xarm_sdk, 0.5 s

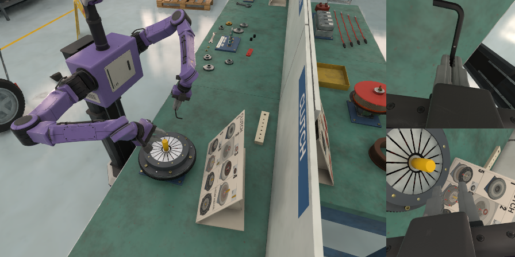R 525 -262 240, 24 66 -71, 25 67 70, 24. L 426 26 130, -31 -22 -92, -75 -53 38, 5. Base. Camera 936 -745 927, -32 61 -73, 90 44 -2
right.set_servo_cartesian([525.2, -262.5, 240.1, 135.4, -0.4, 159.9])
right.set_gripper_position(217)
left.set_servo_cartesian([426.3, 25.8, 130.0, 157.5, 0.2, -54.8])
left.set_gripper_position(49)
base.move(0.0, 0.0, 0.0)

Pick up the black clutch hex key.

right.set_servo_cartesian([525.2, -261.3, 240.9, 135.1, -0.3, 159.9])
left.set_servo_cartesian([465.5, -117.7, 185.0, 143.4, -0.4, -33.3])
left.set_gripper_position(0)
base.move(-0.1, 0.0, 0.0)
